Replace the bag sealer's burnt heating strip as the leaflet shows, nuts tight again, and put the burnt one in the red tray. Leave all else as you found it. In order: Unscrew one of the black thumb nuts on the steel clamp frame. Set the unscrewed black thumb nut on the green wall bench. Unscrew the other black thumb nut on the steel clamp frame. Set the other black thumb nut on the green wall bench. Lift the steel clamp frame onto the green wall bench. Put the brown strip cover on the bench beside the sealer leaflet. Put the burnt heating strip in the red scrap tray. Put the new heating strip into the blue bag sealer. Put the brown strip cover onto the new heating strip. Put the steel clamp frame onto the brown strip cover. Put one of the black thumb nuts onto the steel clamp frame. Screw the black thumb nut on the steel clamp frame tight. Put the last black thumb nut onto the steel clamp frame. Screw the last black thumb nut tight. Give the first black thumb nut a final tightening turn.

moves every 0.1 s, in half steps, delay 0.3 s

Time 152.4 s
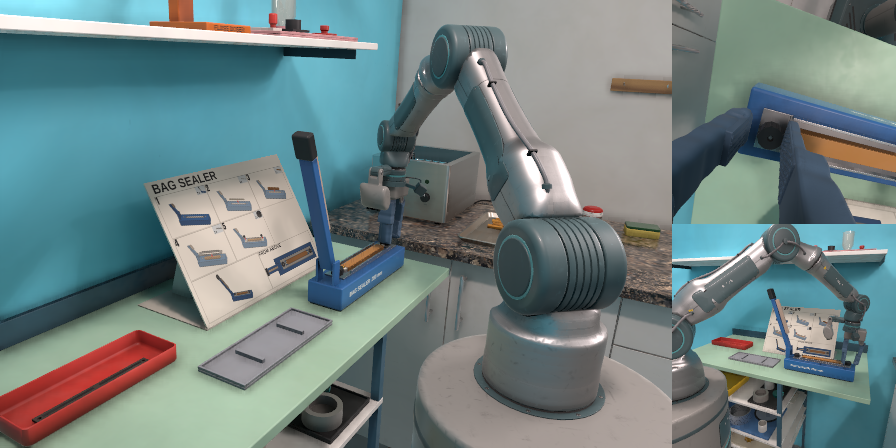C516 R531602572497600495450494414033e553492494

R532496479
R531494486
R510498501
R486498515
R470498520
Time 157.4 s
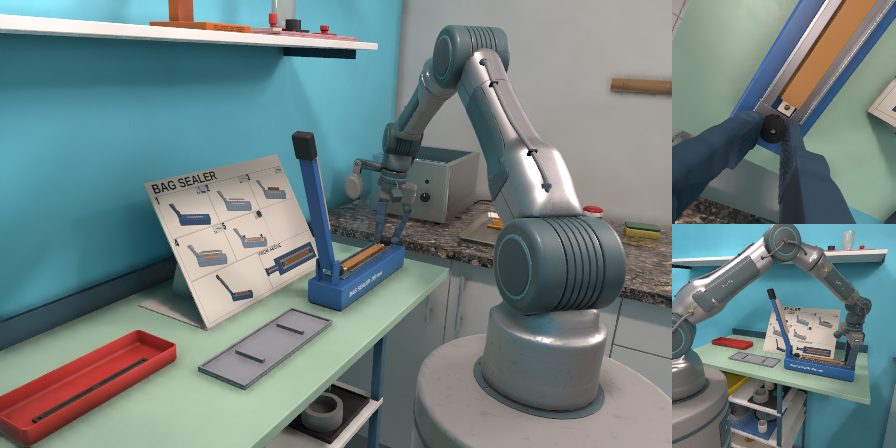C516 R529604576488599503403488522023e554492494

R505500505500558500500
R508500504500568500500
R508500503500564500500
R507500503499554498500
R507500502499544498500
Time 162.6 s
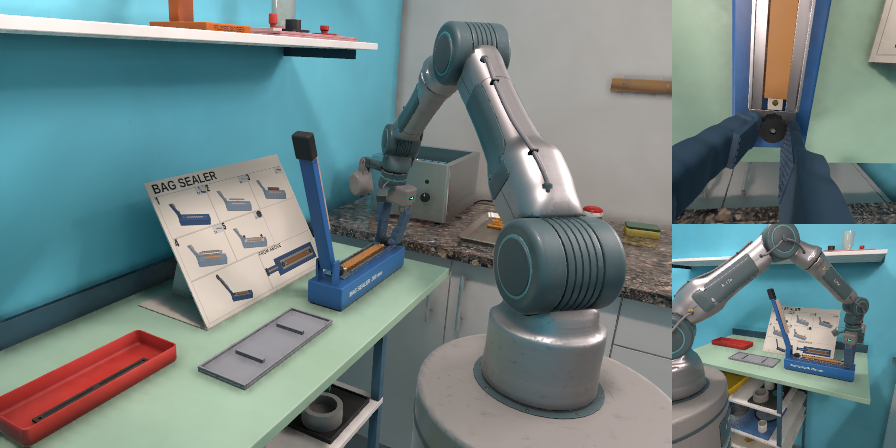C516 R530604578491599508425488564024e554490493

R498494494500454500500
R497496492500438500500
R496498490500436500487
R498500492500452500500
R501500496500478500500
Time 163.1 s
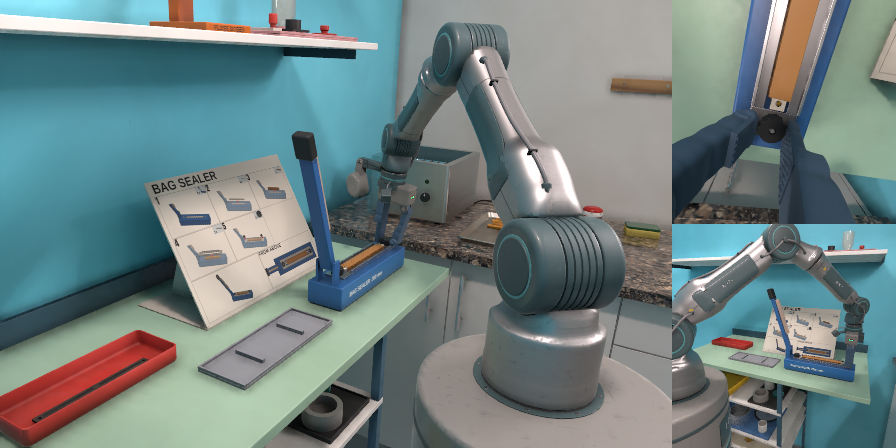C516 R529604577490599506413488547028e554491493

hold
hold
R502498500500512500500
R504498501500534500500
R505498503500548500500
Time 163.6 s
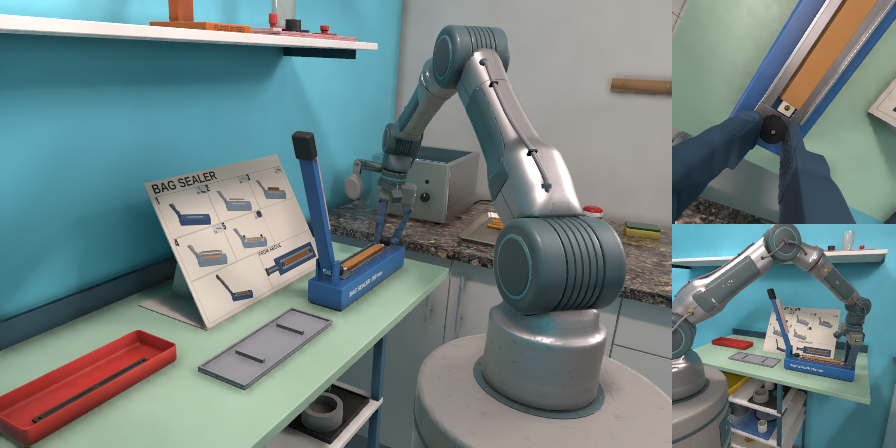C516 R529604576488599503403488522023e554492494

R505498502500548500500
R505498502500542500500
R505498502500536500500
R506498501500528500500
R503498500500518500500
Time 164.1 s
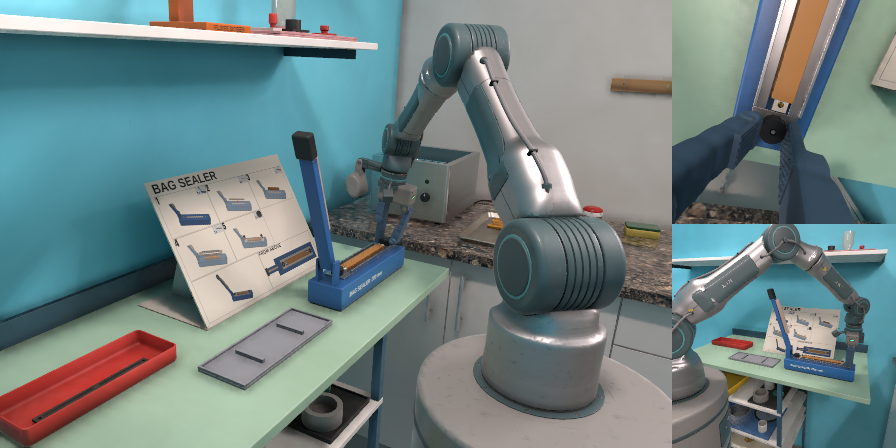C516 R529604577489599506413488548023e554491493

R503498500500510500500
R502498499
hold
hold
R502498499500502500510
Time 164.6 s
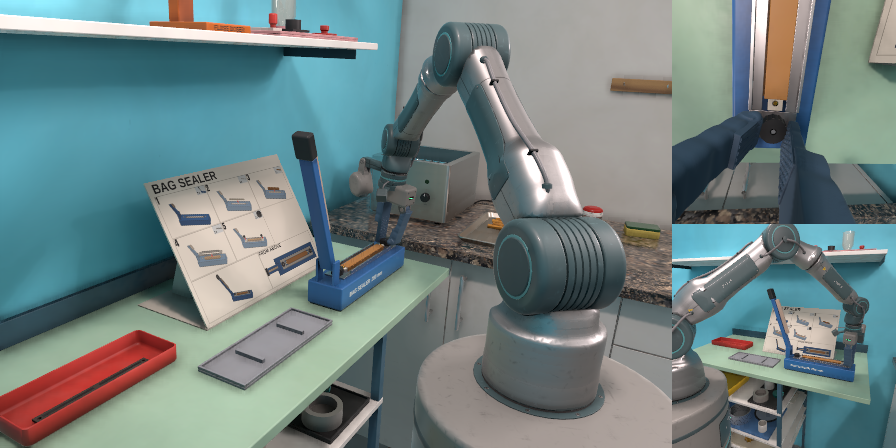C516 R530604578491599508425488565023e554491493

R502498499500502500505
hold
hold
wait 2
R502496496501494501500
R497496494501468501500
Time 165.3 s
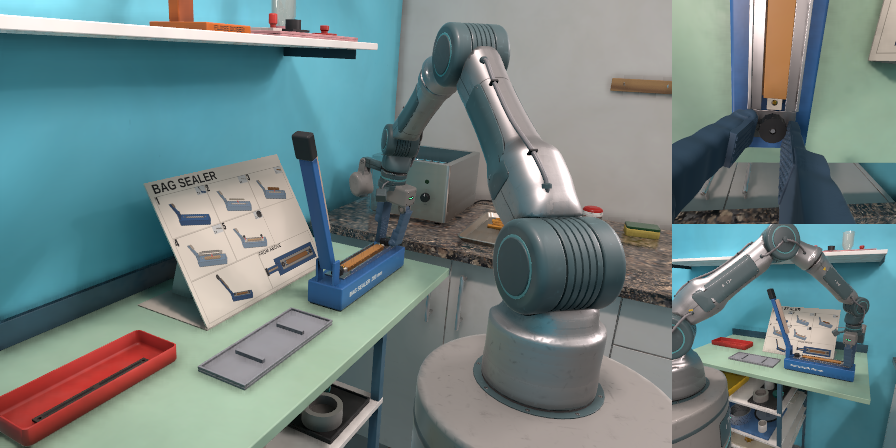C516 R530604578491599508426488566028e554491493

R496494493500442500500
R496496491500432500500
R497498490500440500487
R500500494500464500500
hold
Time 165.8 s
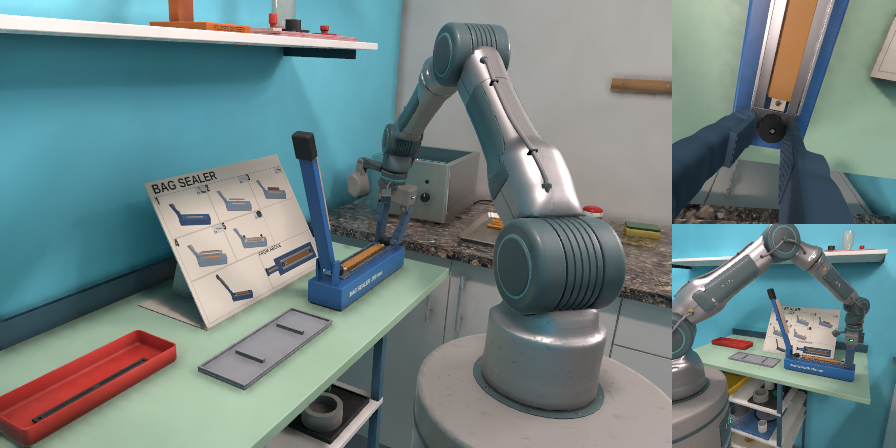C516 R529604577489599506413488548028e554491493

hold
R502498498500504500500
R502498500500518500500
R504498501500530500500
R504498501500532500500
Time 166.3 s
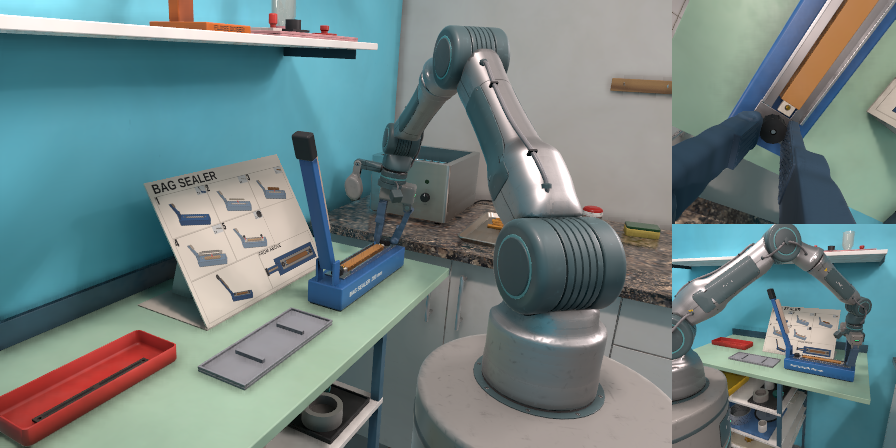C516 R529604576488599502403488521023e554492494

R504498501500528500500
R503498501500522500500
R502498499500516500500
hold
hold
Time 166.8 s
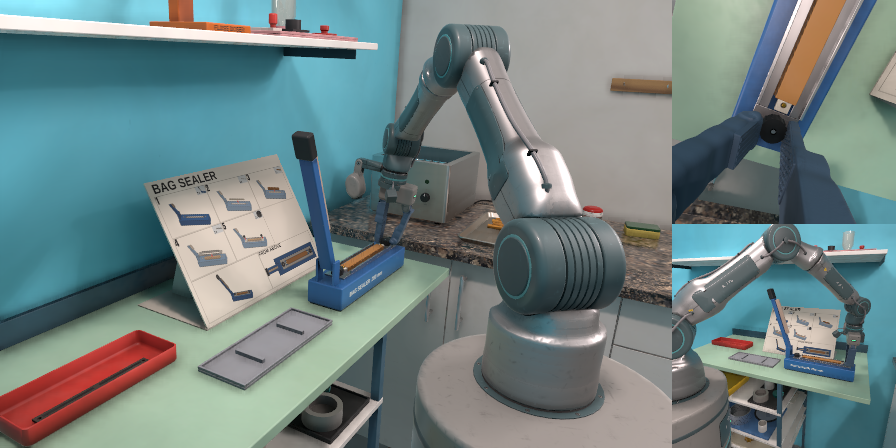C516 R529604577488599505408487538023e554491493

R501498497500502500510
R501498497500502500504
R499498498
hold
hold
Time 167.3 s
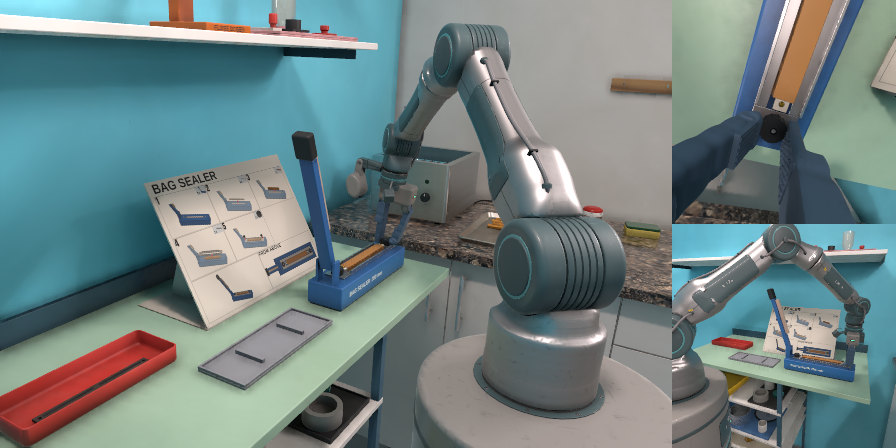C516 R529604577489599506412488545023e554491493

hold
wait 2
R502484499
R501470497500496500500
R498464488502474499500
R492466477502450499503
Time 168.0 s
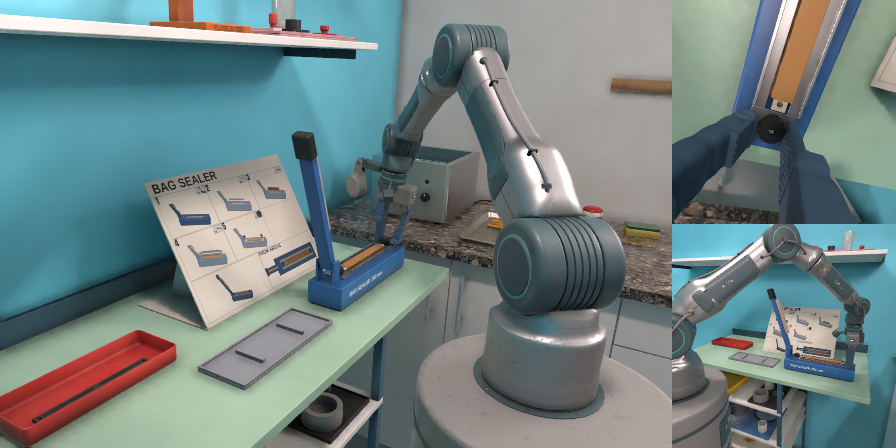C516 R529604577489599506412488546027e554491493

R488476468502428499500
R485484465502414499500
R486490462502410502500
R486494462502410502500
R487496461502410500500
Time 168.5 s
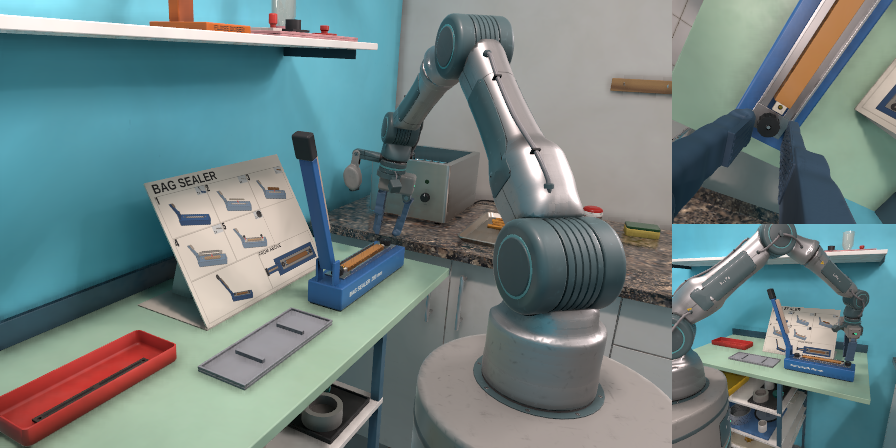C516 R528597574488599504403488523030e554487490

R486496463502410501500
R487496463502410501500
R487498462500410503500
R488498462500410503500
R489498464501410502500
